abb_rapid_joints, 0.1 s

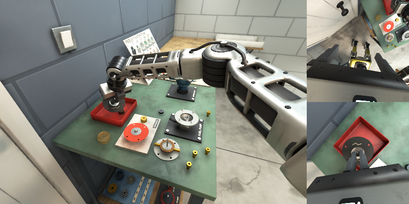R joints 94 21 -105 68 -102 55 44, 646 -98 102, 49 9 -87, 19 -98 0, 12. L joints 157 22 -124 77 -33 104 -136, 380 136 457, 0 0 -100, 0 -100 0, 110. Torso joints 431. Base. Head -25 36. Camera 119 -37 460, 73 -34 -59, -42 -91 0
T_ROB_R: MoveAbsJ [93.8,20.6,-105.4,68.3,-102.0,55.1,43.9], vmax, fine, tool0;
T_ROB_R: g_MoveTo 11.6;
T_ROB_L: MoveAbsJ [156.5,21.8,-124.2,77.3,-32.6,104.0,-136.5], vmax, fine, tool0;
T_ROB_L: g_MoveTo 110.0;
Set_torso [431.4];
Set_base [0.0,0.0,0.0];
Set_head [-25.0,36.0];

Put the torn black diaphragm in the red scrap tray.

T_ROB_R: MoveAbsJ [92.6,20.4,-105.8,68.0,-103.0,53.9,44.2], vmax, fine, tool0;
T_ROB_R: g_MoveTo 6.6;
T_ROB_L: MoveAbsJ [156.5,21.9,-124.2,77.4,-32.5,104.0,-136.5], vmax, fine, tool0;
Set_base [-0.1,0.0,0.0];
